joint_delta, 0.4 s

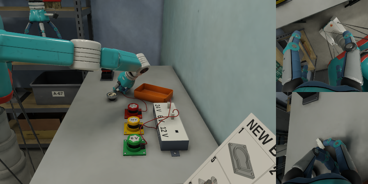R joints 78 28 -89 40 -40 72 -95, 558 -98 12, -24 60 -76, 22 -73 -65, 0, tips 0 24 80, 14 0 122, 0 -5 96, -16 0 123. L joints 145 48 -109 127 -44 58 -8, 277 87 254, 0 0 -100, 0 -100 0, 126, tips 0 73 123, 73 0 123, 0 -73 123, -73 0 123. Torso joints 402. Base. Camera 194 -931 441, 45 78 -44, 87 -49 1

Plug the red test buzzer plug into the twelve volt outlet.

R499495499490499505497501t500499504i494500500m500494491r509500500 L500500500499500501499500 B500500500
